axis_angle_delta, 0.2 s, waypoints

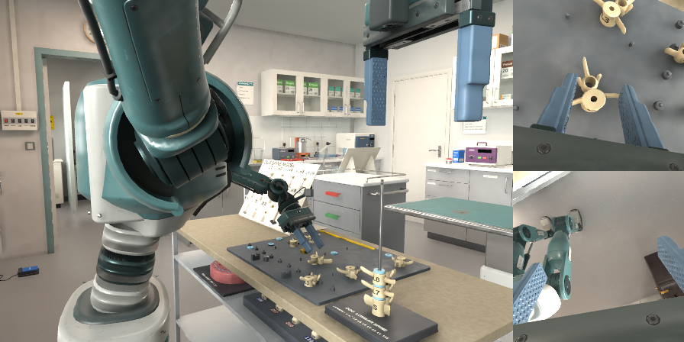R 257 -384 1255, 0 0 -100, 0 -100 0, 110. L 473 241 911, 29 -64 -71, -91 -41 0, 42. Base. Camera -1 -672 1233, 31 95 -10, 95 -31 -1

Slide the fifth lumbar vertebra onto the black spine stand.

right position: 0.0 0.0 0.0
left position: 0.0 0.0 -1.7; gripper: 3.9
base: 0.0 0.0 0.0
